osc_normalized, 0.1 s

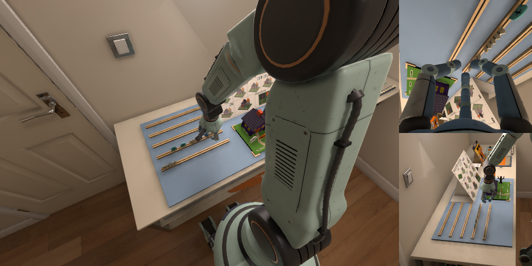R 370 -49 130, 9 -12 -99, 100 1 9, 21, tips 0 -18 146, 16 10 146, -16 9 146. Base. Camera 37 178 709, 51 -26 -82, -45 -89 0

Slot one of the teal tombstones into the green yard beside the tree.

[0.057, 0.124, -0.037, -0.011, 0.017, -0.009, 0.70, 0.000, 0.000, 0.000, 0.000, 0.000, 0.000, 0.000, 0.000, 0.000, 0.000, 0.000, 0.000]
